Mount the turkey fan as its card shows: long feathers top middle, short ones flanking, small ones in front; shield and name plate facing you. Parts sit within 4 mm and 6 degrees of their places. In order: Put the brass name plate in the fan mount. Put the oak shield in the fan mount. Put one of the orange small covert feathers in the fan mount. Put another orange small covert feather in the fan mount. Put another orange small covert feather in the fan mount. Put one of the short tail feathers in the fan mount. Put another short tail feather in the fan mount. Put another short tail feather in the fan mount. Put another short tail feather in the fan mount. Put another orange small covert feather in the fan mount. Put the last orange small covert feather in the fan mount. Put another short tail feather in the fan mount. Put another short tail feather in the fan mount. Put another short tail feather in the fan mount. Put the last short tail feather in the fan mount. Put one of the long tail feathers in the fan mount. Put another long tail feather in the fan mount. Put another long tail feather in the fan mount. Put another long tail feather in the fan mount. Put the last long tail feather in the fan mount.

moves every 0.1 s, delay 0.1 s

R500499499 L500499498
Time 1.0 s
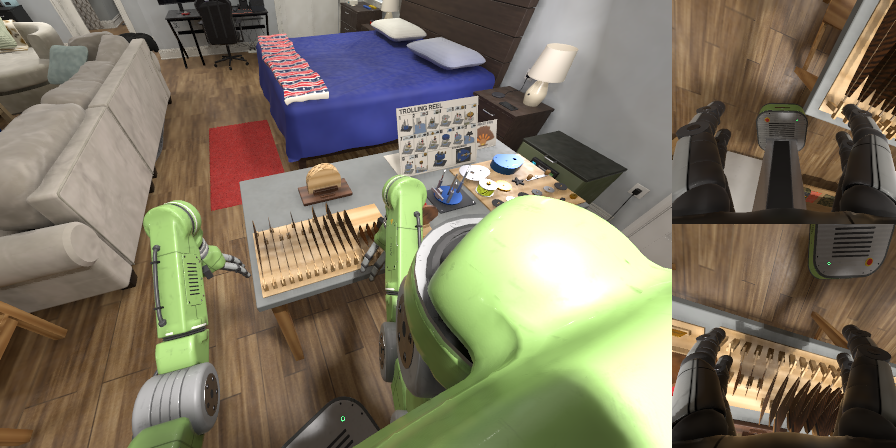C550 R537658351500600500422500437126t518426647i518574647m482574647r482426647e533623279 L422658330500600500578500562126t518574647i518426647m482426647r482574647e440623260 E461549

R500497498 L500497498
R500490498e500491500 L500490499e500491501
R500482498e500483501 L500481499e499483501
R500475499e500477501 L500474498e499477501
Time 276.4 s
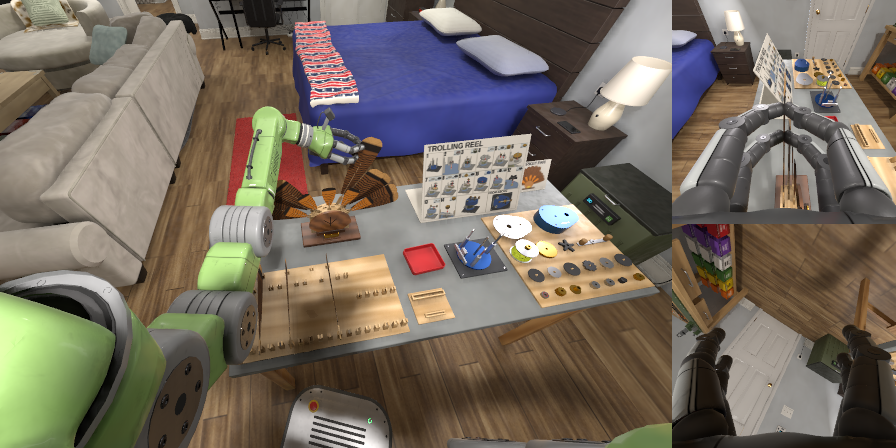C553 R694634227564577498450544575126t518426647i518574647m482574647r482426647e587624230 L516617406590541516517502401000t519505645i518494645m482495646r482506645e457599319 E512552

L496504499
L498501499
L499499499500501499500
hold
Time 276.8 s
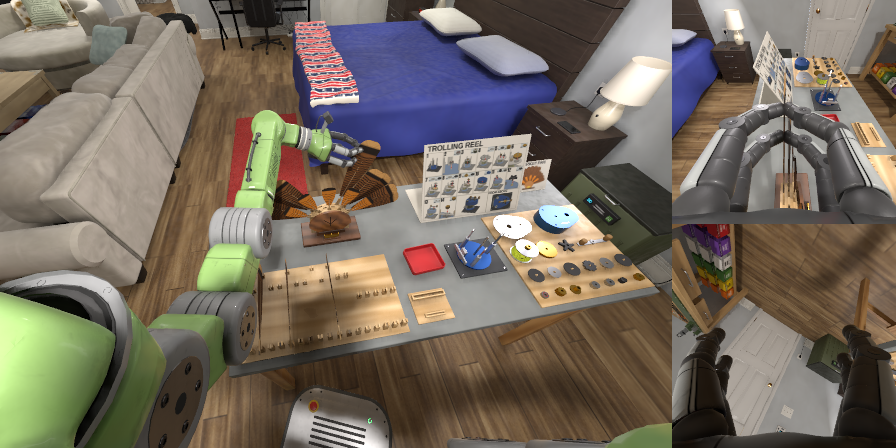C553 R694634227564577498450544575126t518426647i518574647m482574647r482426647e587624230 L515619406590541516517502401000t519505645i518494645m482495646r482506645e456600319 E512552

hold
L497504498
L495508498
L494510498
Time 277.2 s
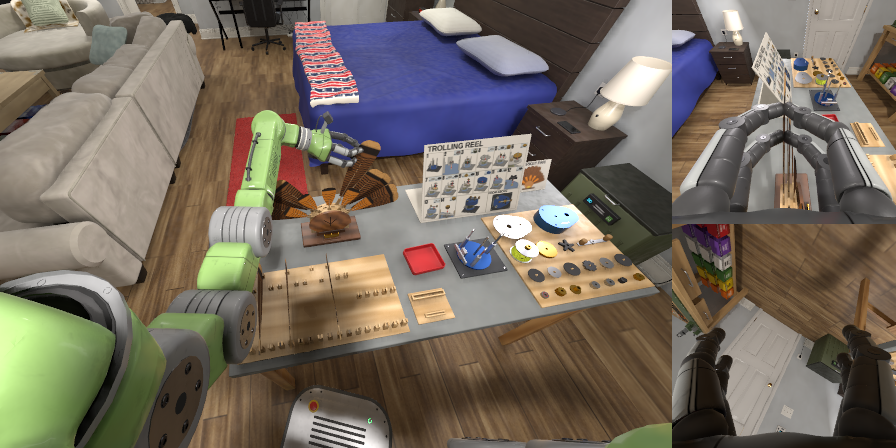C553 R694634227564577498450544575126t518426647i518574647m482574647r482426647e587624230 L515620406590541516516502401000t519505645i518494645m482495646r482506645e456599319 E512552

L495509498
L496508498
L496505499500500500500
L497503499
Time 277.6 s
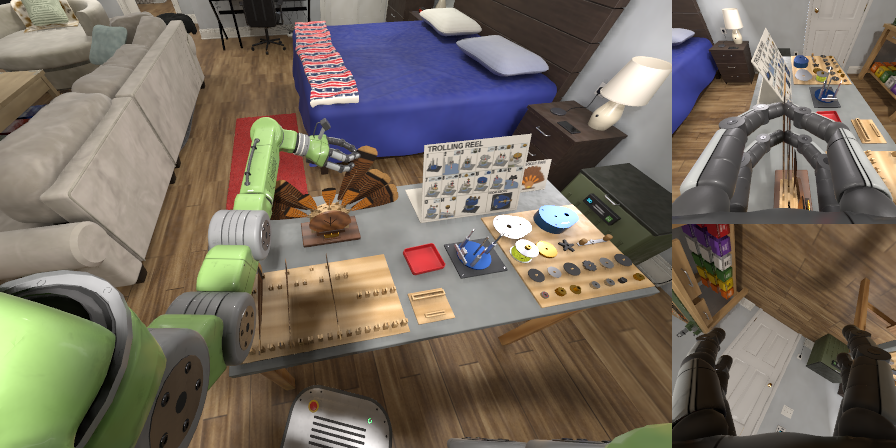C553 R694633227564577498450544575126t518426647i518574647m482574647r482426647e587624230 L513624406590540516516502401000t519505645i518494645m482495646r482506645e456601318 E512552

hold
hold
hold
L499501499t500477487i500537471m500536474r500468479
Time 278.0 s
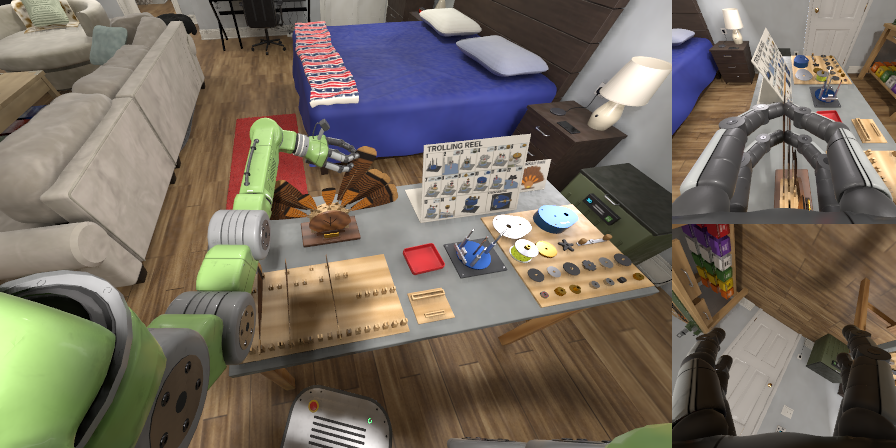C553 R694634227564577498450544575126t518426647i518574647m482574647r482426647e587624230 L513624406590541516516502401000t519505645i518494645m482495646r482506645e455601319 E512552

L500499499t500492496i500515492m500514493r500488494
Lt500501500i500500501m500500501r500500501
L497498498t500501500i500499500m500499500r500501500
L492496497t500501500i500499500m500499500r500501500
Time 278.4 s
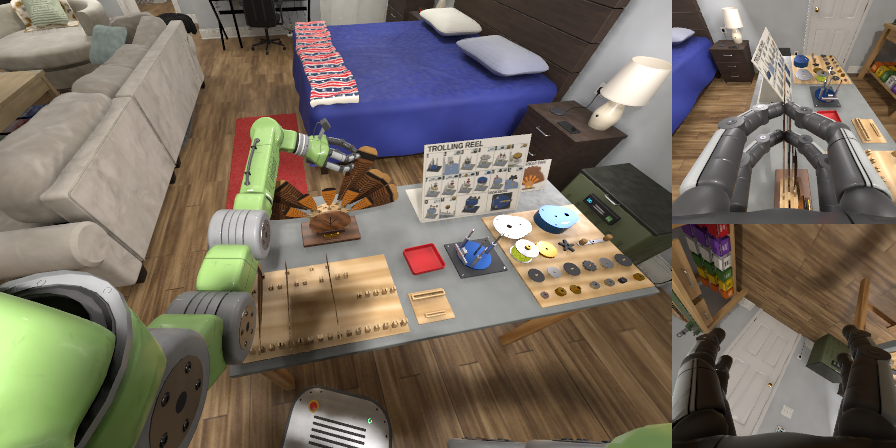C553 R694633227564577498450544575126t518426647i518574647m482574647r482426647e587624230 L513624406590541515516502401000t519507646i518493647m482493647r482508646e456601319 E512552

L486493496t500501499i500499499m500499499r500501499
L482492495499499500500t500503499i500497499m500497499r500503499
L480493493498498501500t500504499i500497499m500496499r500503499
L484498490497496502500t500503500i500497500m500496500r500503500
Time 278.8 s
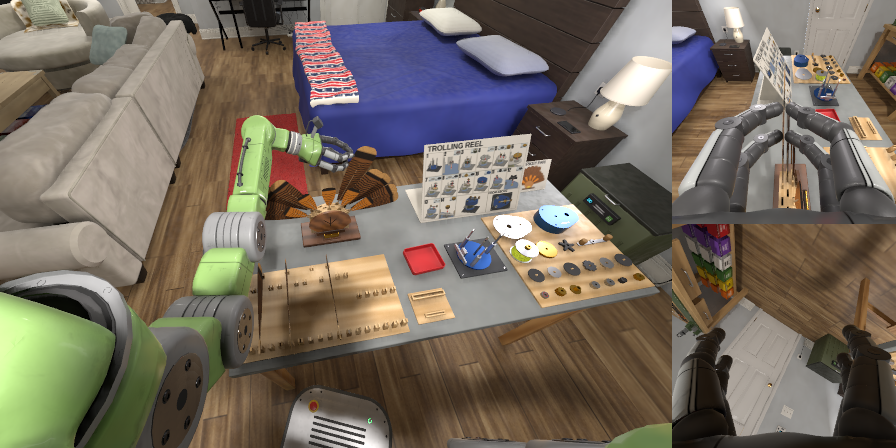C553 R694634227564577498450544575126t518426647i518574647m482574647r482426647e587624229 L507621404590541516517501402003t519509645i518490646m482491646r482510645e453601317 E512552

L489503487495493504500t500502501i500497501r500502501
L493509484492491505500t500502501m500498501r500502501
L495512482490489506500
L496514481489488507500r500501501
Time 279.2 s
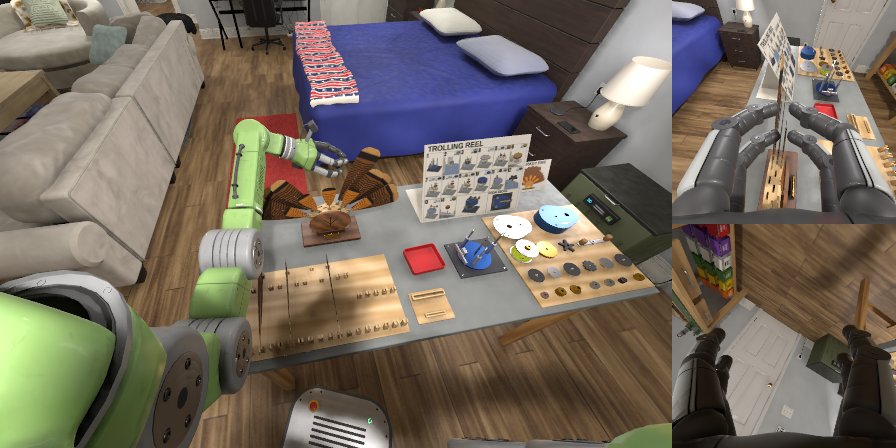C553 R694633227564577498450544575126t518426647i518574647m482574647r482426647e587624230 L503624399585548522529493404009t519513646i518487646m482488646r482512646e452605310 E512552

L496514481489487507500
L496515482489487507500
L496515482489487508500
L496515482489487508500
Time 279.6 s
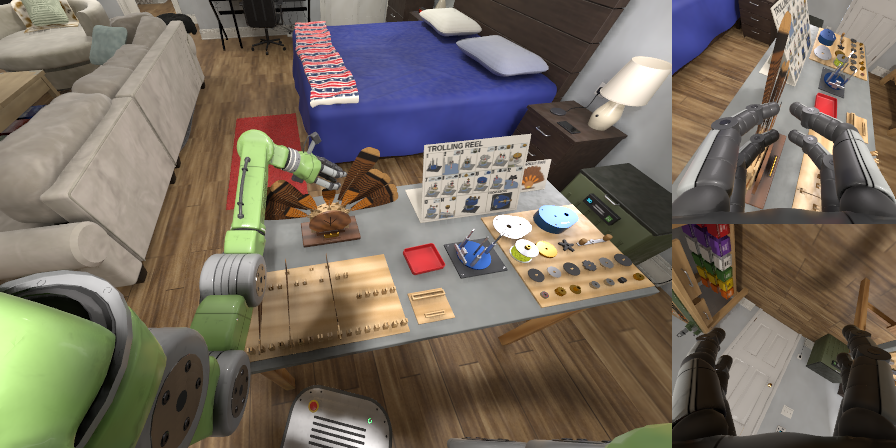C553 R694634227564577498450544575126t518426647i518574647m482574647r482426647e587624230 L501631392574561529548483414010t519513646i518487647m482487647r482513647e454610300 E512552

L497515482489488507500
L497515482489488507500
L497515482489487508500
L496515482489487508500
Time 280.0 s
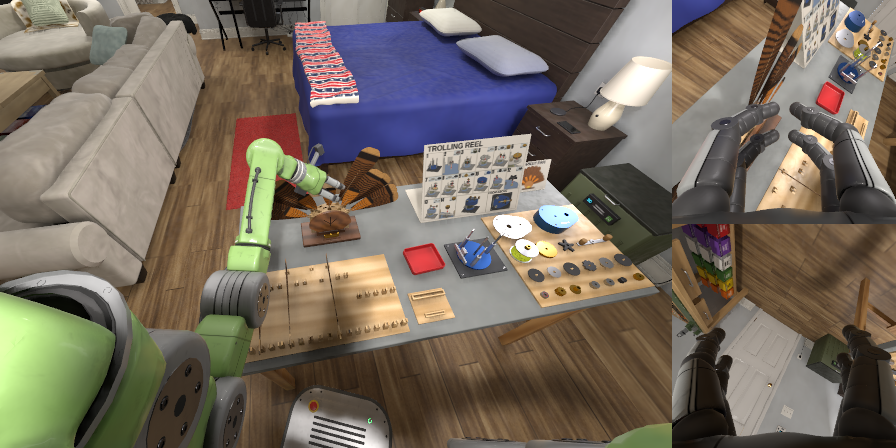C553 R694634227564577498450544575126t518426647i518574647m482574647r482426647e587624230 L500638384560573531566476428010t519513646i518487647m482487647r482513647e457612291 E512552

L496515483489487507500
L496515483489487507500
L497515482489487508500
L497515483489487508500
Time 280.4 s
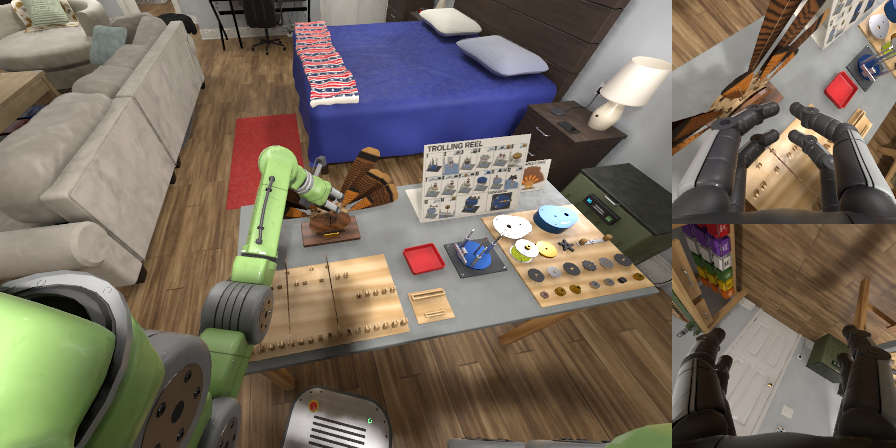C553 R694634227564577498450544575126t518426647i518574647m482574647r482426647e587624230 L498645377546584529581474447010t519513646i518487647m482487647r482513647e459612286 E512552

L497516483489487508500
L496516483489487508500
L496515483489487508500
L497515483489487507500
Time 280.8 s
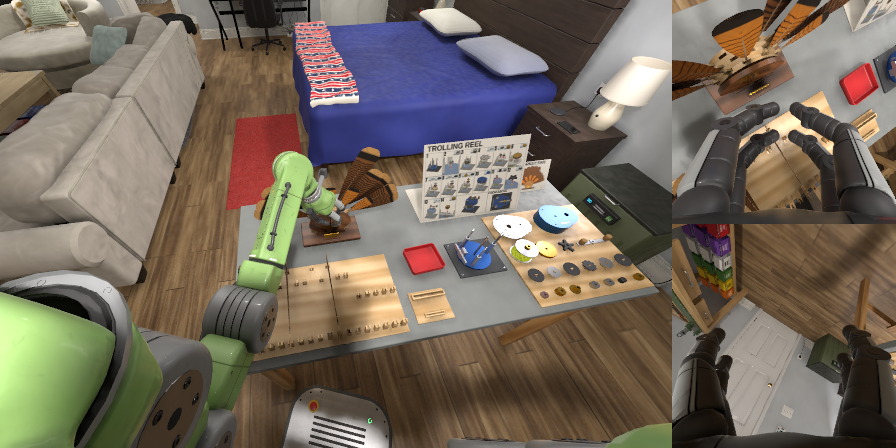C553 R694634227564577498450544575126t518426647i518574647m482574647r482426647e587624230 L497652370530593522592477468010t519513646i518487647m482487647r482513647e461611283 E512552

L496515483489487507500t499498500i500501500m500501500r500498500
L496517483489487508500t499497499i500505498m500506498r500494498
L496517483489487508500t500499500i500501500m500501500r500498500
L496517483490487507500t500497499i500506498m500506498r500494498
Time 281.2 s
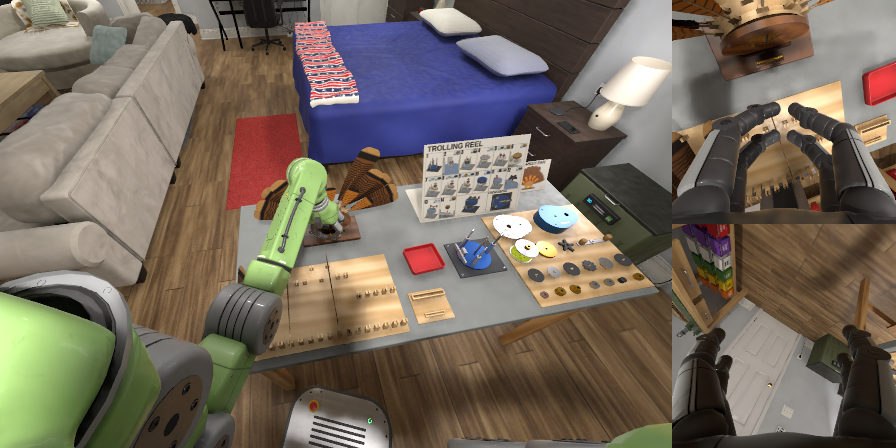C553 R694634227564577498450544575126t518426647i518574647m482574647r482426647e587624230 L496659363516598511598485490006t518511646i518489646m482490646r482510646e463609282 E512552

L496517484490487507500t500492497i500512495m500511495r500488495
L496518485490488507500t500500501i500499501m500498501r500502501
L497518487491490506500
L498519489493492504500r500505502
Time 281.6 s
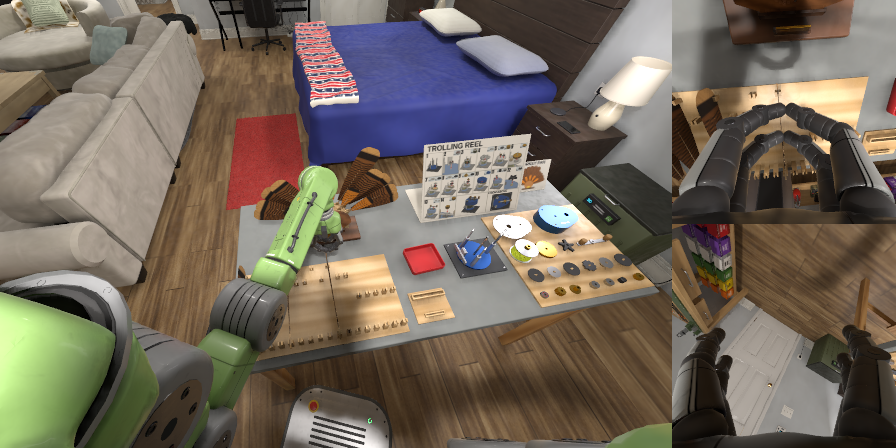C553 R694634227564577498450544575126t518426647i518574647m482574647r482426647e587624230 L494667356505600499599495510000t518509646i518493645m482492645r482508645e465607284 E512552

L498520491495494503500i500497501
L498521493t500501500
L499519496499499501500
L499515498
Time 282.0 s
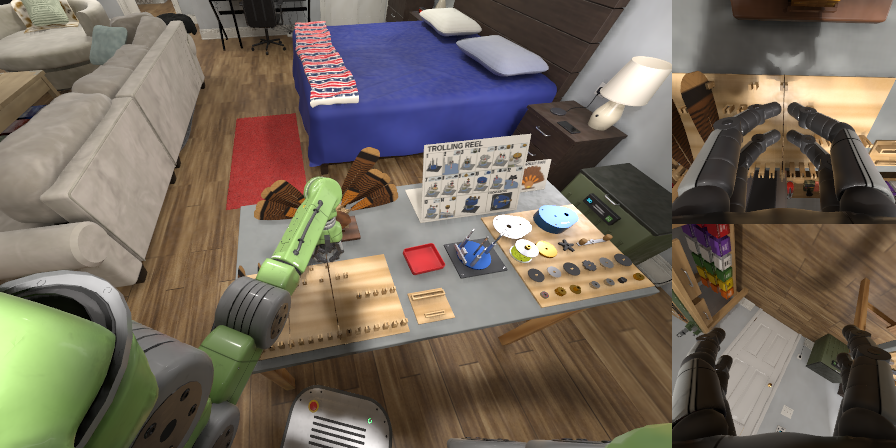C553 R694634227564577498450544575126t518426647i518574647m482574647r482426647e587624230 L493676353501600492598500517006t518511647i518489647m482489647r482511647e466609285 E512552

L499511499501500500500
L499506499
hold
L499500499
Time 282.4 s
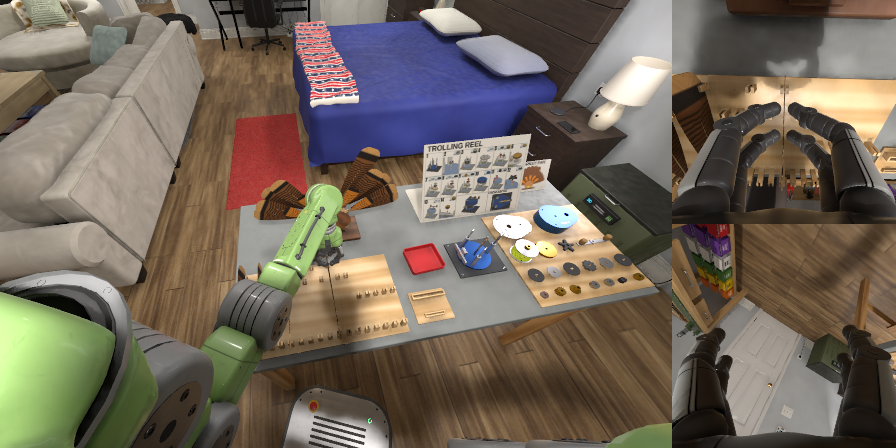C553 R694634227564577498450544575126t518426647i518574647m482574647r482426647e587624230 L494680352501600493598500518007t518512647i518489647m482489647r482511647e467611285 E512552

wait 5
L499500500
hold
hold
hold
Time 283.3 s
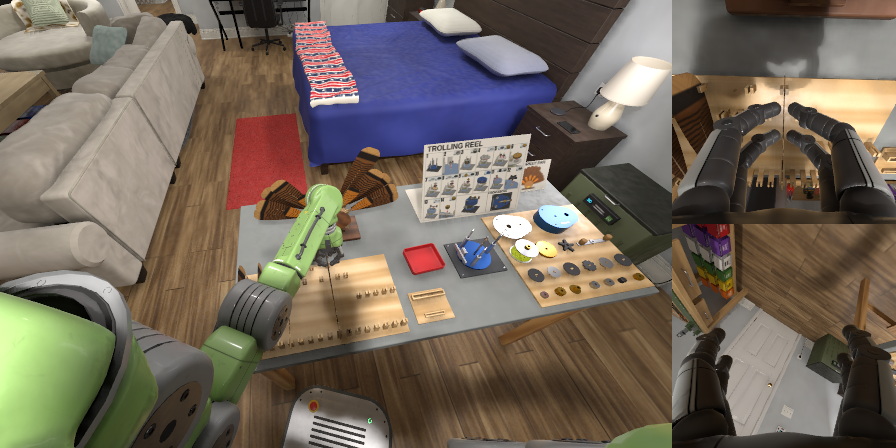C553 R694634227564577498450544575126t518426647i518574647m482574647r482426647e587624230 L494680353501600493598500518007t518512647i518489647m482489647r482511647e467611285 E512552

L498502500
L498505500
L499507499
L499507499
L499507499
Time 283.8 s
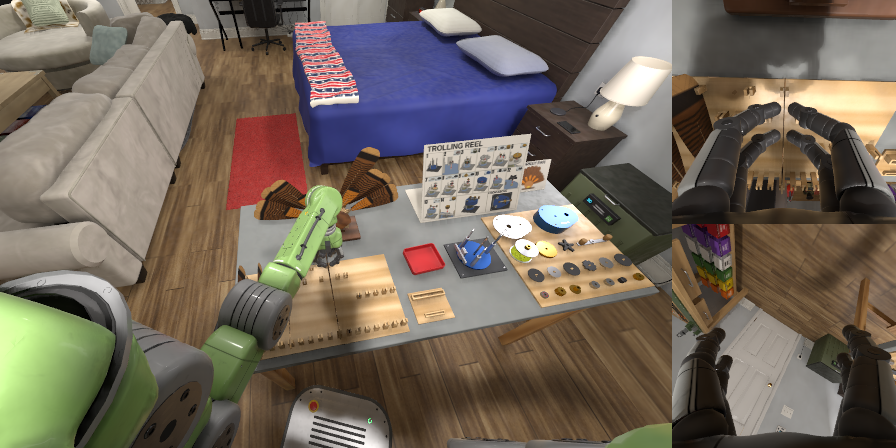C553 R694634227564577498450544575126t518426647i518574647m482574647r482426647e587624230 L494682353501600493598500518007t518512647i518489647m482489647r482511647e467612285 E512552

L498505499
Le498511497
Le499510497
L499500499
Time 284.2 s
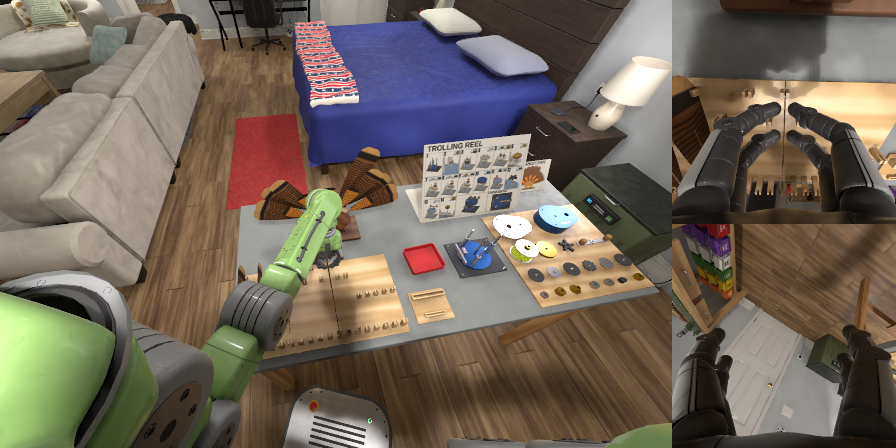C553 R694634227564577498450544575126t518426647i518574647m482574647r482426647e587624230 L493685353501600493598500517007t518512647i518489647m482489647r482511647e467613285 E512552

Lt500497500i500503500m500503500r500497500
Lt500495500i500505500m500505500r500495500
L499500499t500495500i500505500m500505500r500494500
Lt500495500i500505500m500505500r500495500
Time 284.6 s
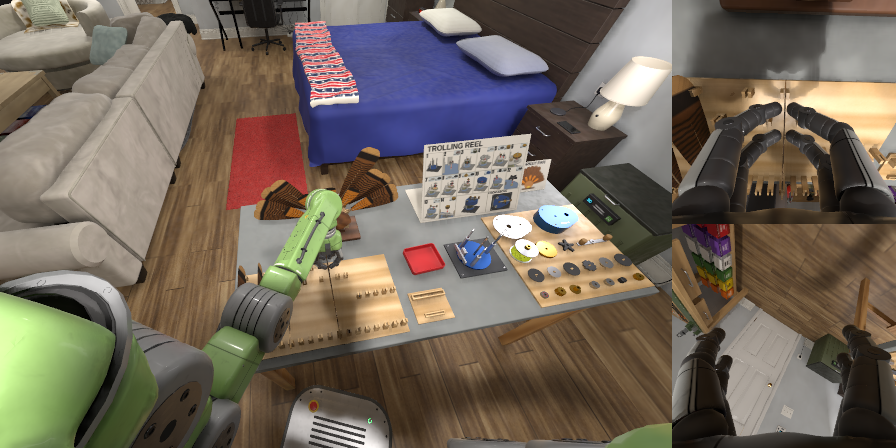C553 R694634227564577498450544575126t518426647i518574647m482574647r482426647e587624230 L493685353501600493598500518003t518509647i518491647m482491647r482509647e467615285 E512552

Lt500488494i500518491m500518491r500482491
Lt500476485i500535476m500535476r500466476
Lt500468475i500545460m500545460r500456460
Li500544462m500543462r500457462
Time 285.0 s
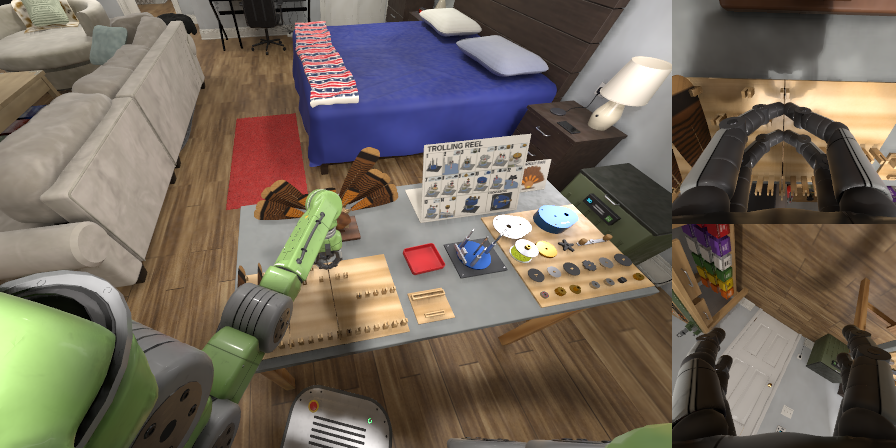C553 R694634227564577498450544575126t518426647i518574647m482574647r482426647e587624230 L493685353501600493598500518000t518505646i518494646m482494646r482505646e467615285 E512552

Lt500470478m500543464r500458464
Li500543463
hold
L499498499
L499490499
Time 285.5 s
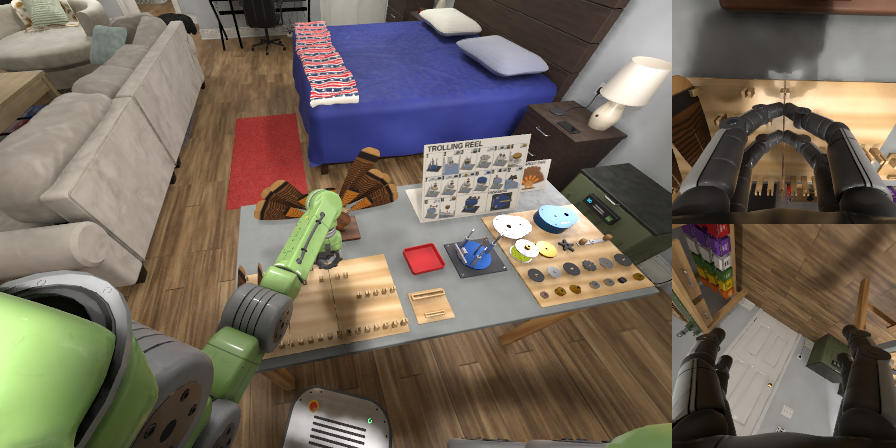C553 R694634227564577498450544575126t518426647i518574647m482574647r482426647e587624230 L493685353501600493598500517000t518505645i518494646m482494646r482505646e467615285 E512552

L499481500501500499500
L500474500501501499500
L500470500502503498500
L502468501504506497500
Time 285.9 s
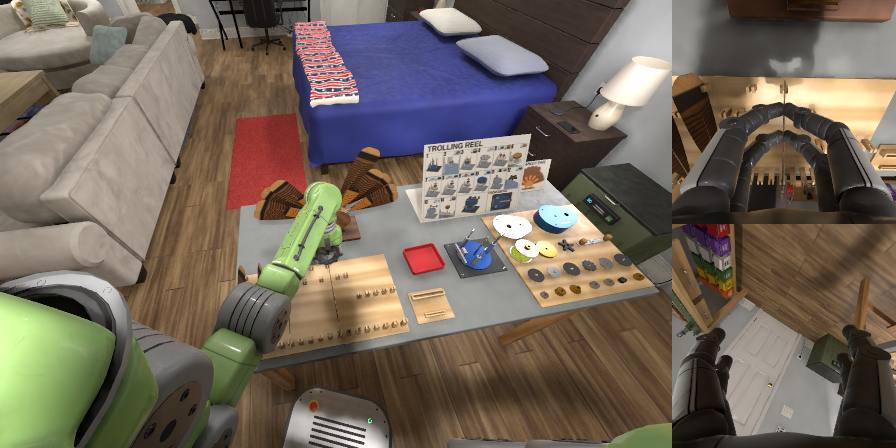C553 R694634227564577498450544575126t518426647i518574647m482574647r482426647e587624230 L494676353502600494599499516000t518505645i518494646m482494646r482505646e466612284 E512552

L505466502507509496500
L507463503509511494500
L507462504510512493500
L507462504510513493500
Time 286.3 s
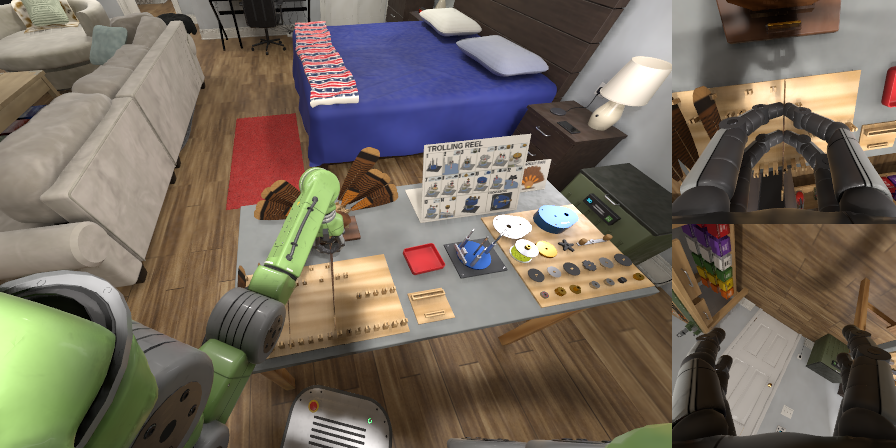C553 R694634227564577498450544575126t518426647i518574647m482574647r482426647e587624230 L497661354509599505600491502000t518505645i518494646m482494646r482505646e465608280 E512552

L508463504510514493500
L507463504511514493500
L507464505511514493500
L508464504511514493500
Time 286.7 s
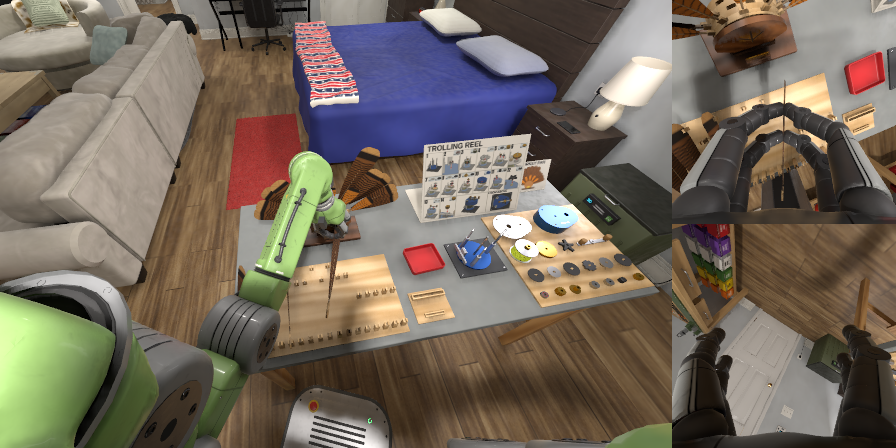C553 R694634227564577498450544575126t518426647i518574647m482574647r482426647e587624230 L501645357521596518596482480000t518505645i518494646m482494646r482505646e463608276 E512552

L508464504511514493500
L507464505511514493500
L507465505511514492500
L507465505511514492500
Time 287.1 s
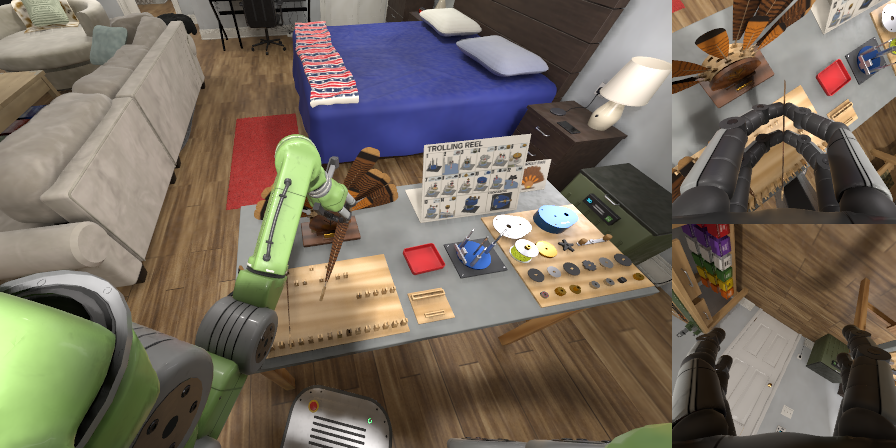C553 R694634227564577498450544575126t518426647i518574647m482574647r482426647e587624230 L505630360536589528588478457000t518505645i518494646m482494646r482505646e462608276 E512552

L507465505511514493500
L507466506511514493500
L508467507511514492500
L508470508510514492500
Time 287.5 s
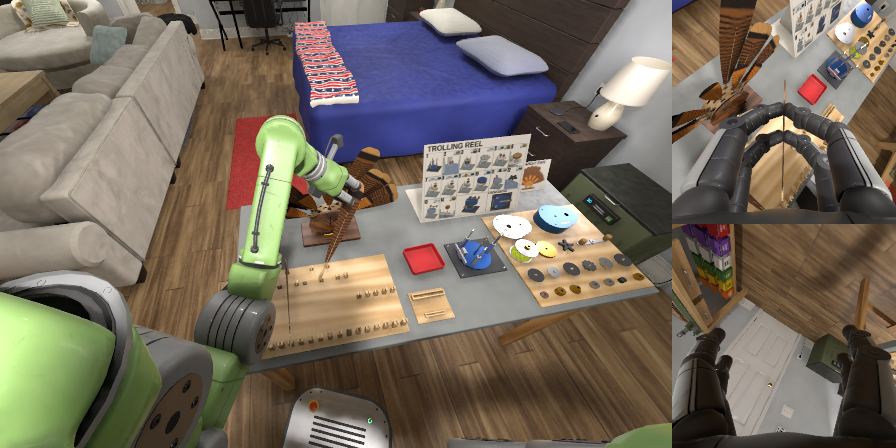C553 R694634227564577498450544575126t518426647i518574647m482574647r482426647e587624230 L509615362551580532574479436000t518505645i518494646m482494646r482505645e461607279 E512552

L508471509510514492500
L507472509511514492500
L508472509511514492500
L507473510511514492500
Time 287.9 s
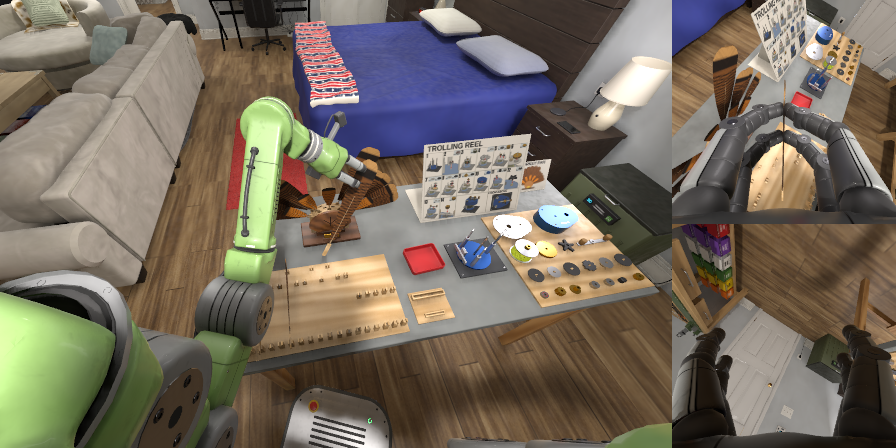C553 R694634227564577498450544575126t518426647i518574647m482574647r482426647e587624230 L513603366566568531557483419000t518505645i518494646m482494646r482505645e461604284 E512552

L508474511510514492500
L508476513510514492500
L508478514510513492500
L507482513509512492500
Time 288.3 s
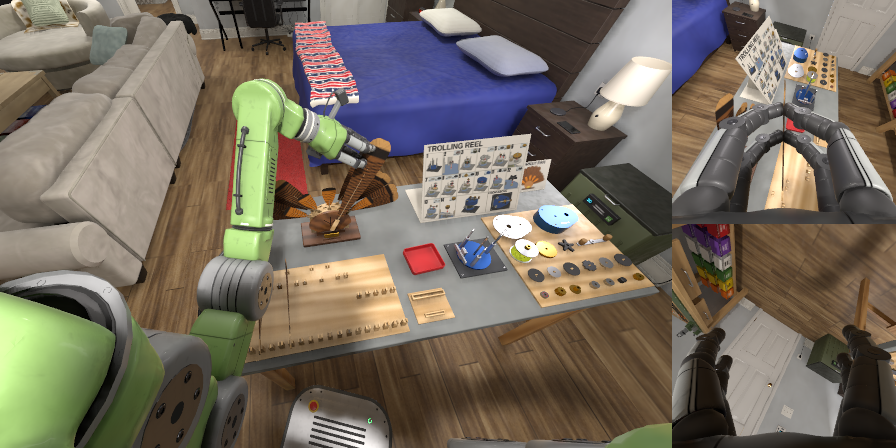C553 R694634227564577498450544575126t518426647i518574647m482574647r482426647e587624230 L518592372579556525537490407000t518505645i518494646m482494646r482505645e460601292 E512552

L505485511507510493500
L504488509506508495500
L503490506505506496500
L502491504504505496500
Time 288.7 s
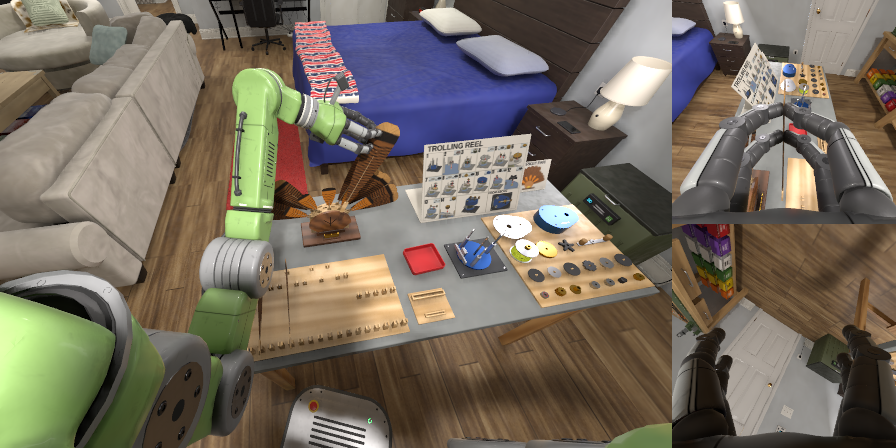C553 R694634227564577498450544575126t518426647i518574647m482574647r482426647e587624230 L521586376586547518522497403000t518505645i518494646m482494646r482505645e460598299 E512552

L501493503503504497500
L500496502t500471479i500544462m500543463r500458465
hold
hold
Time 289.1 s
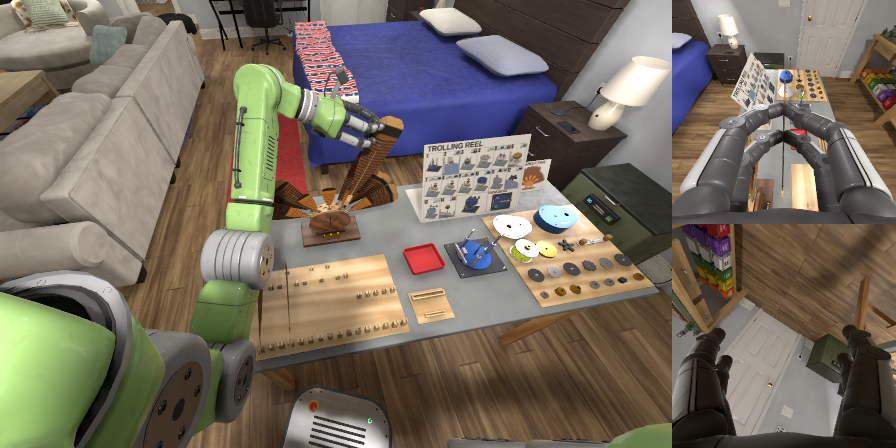C553 R694634227564577498450544575126t518426647i518574647m482574647r482426647e587624230 L522583378589544516518500402000t518505645i518494646m482494646r482505646e460596303 E512552

hold
hold
L495497506501501499500
L490494515503501497500
L485493525504501496500
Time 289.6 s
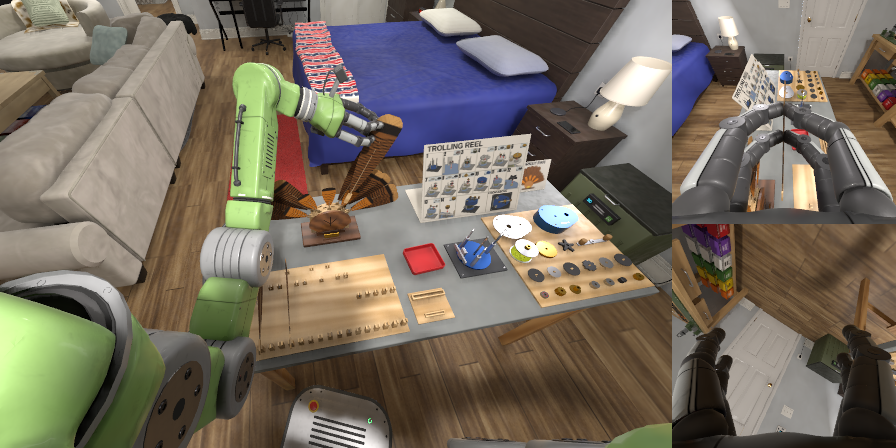C553 R694634227564577498450544575126t518426647i518574647m482574647r482426647e587624230 L521583380589543516517501401000t518505645i518494646m482494646r482505646e459596304 E512552

L481493530505501496500
L478495532505501496500
L475501531505500496500
L474510525504500496500
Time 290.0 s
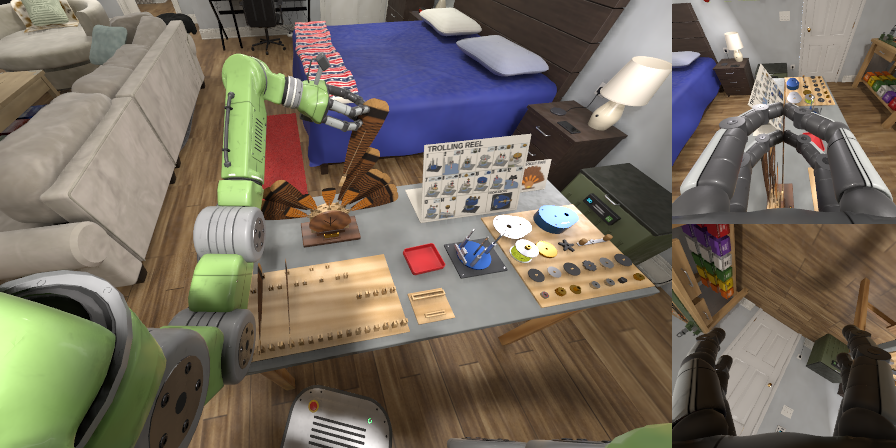C553 R694634227564577498450544575126t518426647i518574647m482574647r482426647e587624230 L514581393592536516515506401000t518505645i518494646m482494646r482505646e456591312 E512552

L474518518502500496500
L476525511500499497500
L479529505498499497500
L486530501497499497500
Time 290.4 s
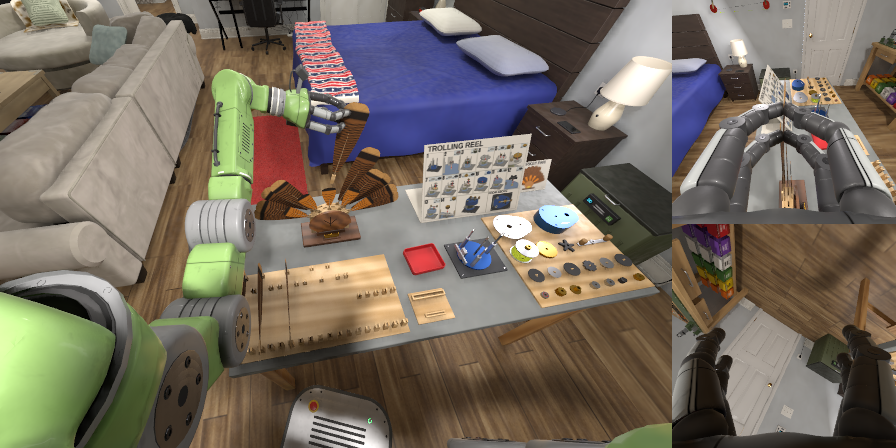C553 R694633227564577498450544575126t518426647i518574647m482574647r482426647e587624229 L504589400593531517515507401000t518505645i518494646m482494646r482505646e451592316 E512552

L493528500498499498500
L499524499498499498500
L503519499498499498500
L506515499
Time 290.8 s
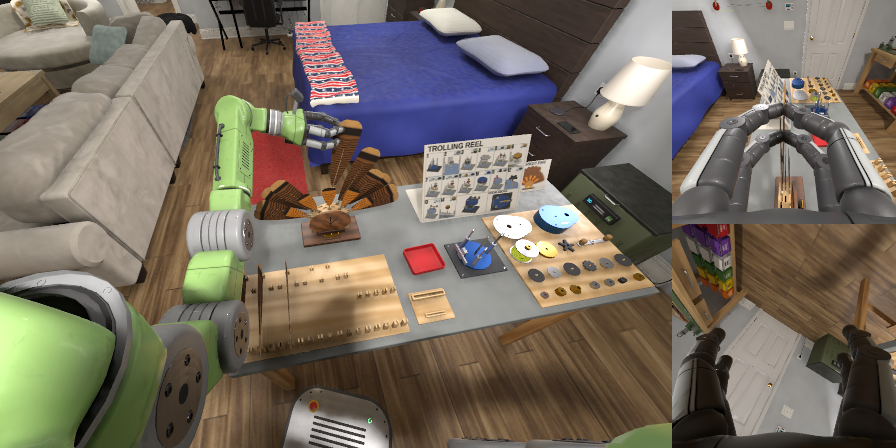C553 R694633227564577498450544575126t518426647i518574647m482574647r482426647e588624230 L502600401594529517517503401000t518505645i518494646m482494646r482505646e449597315 E512552

L507513500499500499500
L504512500499500498500
L501511499
L499509499
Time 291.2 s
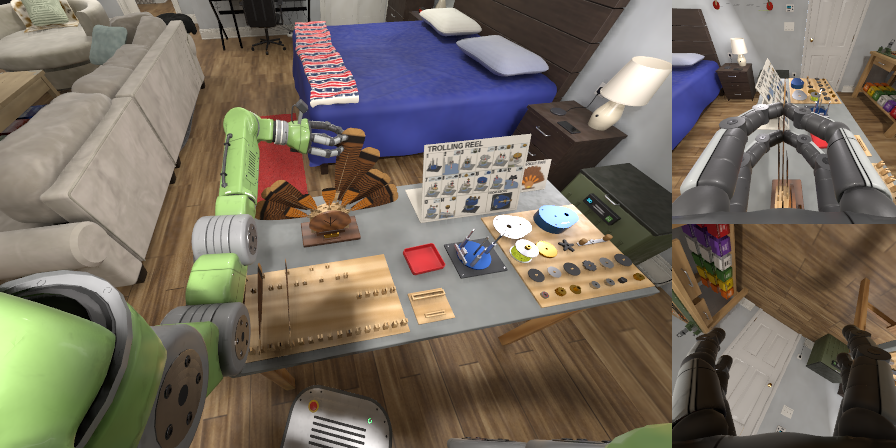C553 R694634227564577498450544575126t518426647i518574647m482574647r482426647e587624230 L504606401595527516517501401000t518505645i518494646m482494646r482505646e450600315 E512552

L498507498
L497506498t500472480
L496505499
L497503499
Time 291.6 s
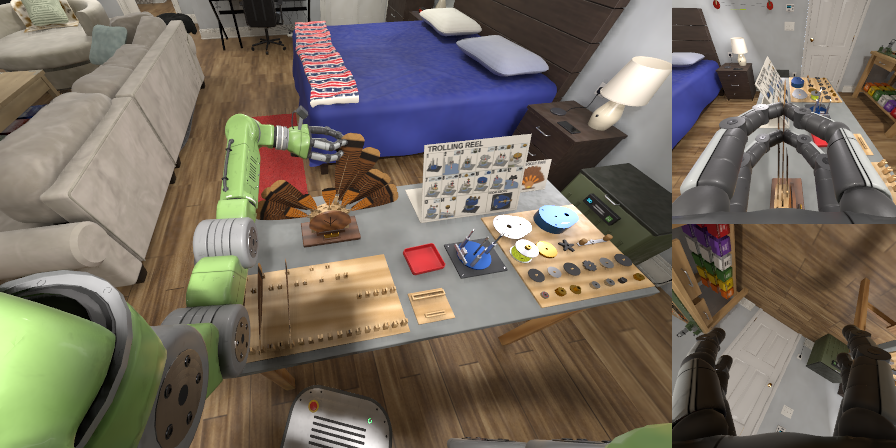C553 R694633227564577498450544575126t518426647i518574647m482574647r482426647e587624230 L504610401595527517517501401000t518505645i518494646m482494646r482505646e450602314 E512552

hold
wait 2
L499500498
L498502498499499500500
L498503498
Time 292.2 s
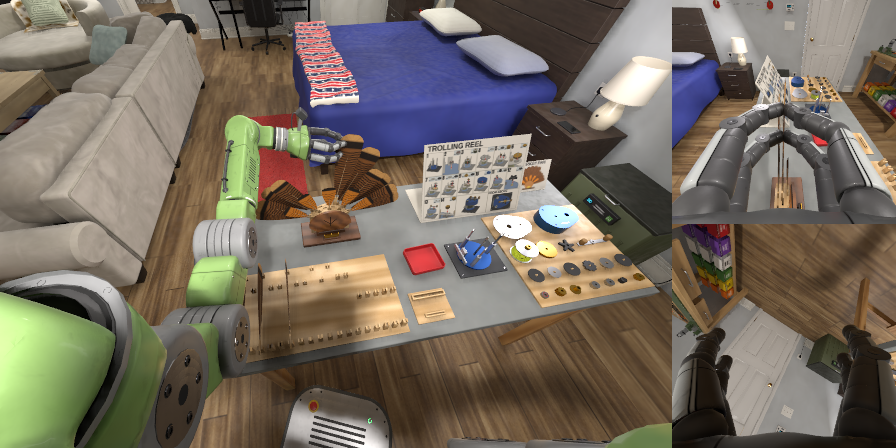C553 R694634227564577498450544575126t518426647i518574647m482574647r482426647e587624230 L503610401595527517517501401000t518505645i518494646m482494646r482505646e450602314 E512552

L498504499
L497506499
L497507499
L498505499
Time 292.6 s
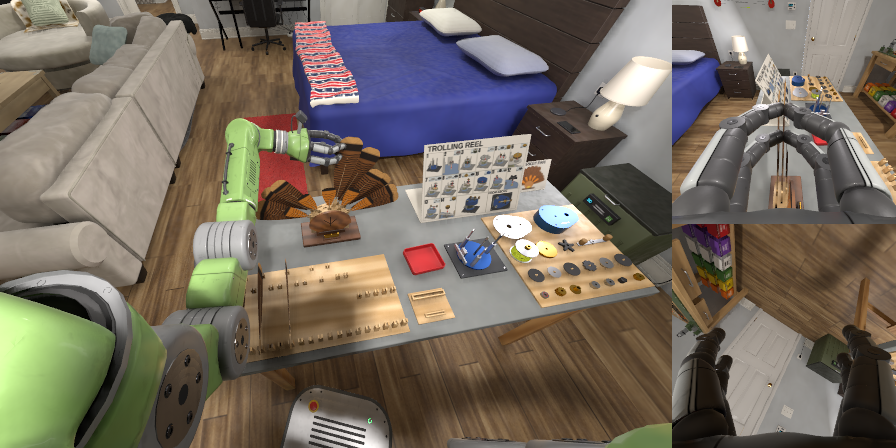C553 R694634227564577498450544575126t518426647i518574647m482574647r482426647e587624230 L503613401595527517518500402000t518505645i518494646m482494646r482505646e449603313 E512552

hold
hold
L499499498
hold
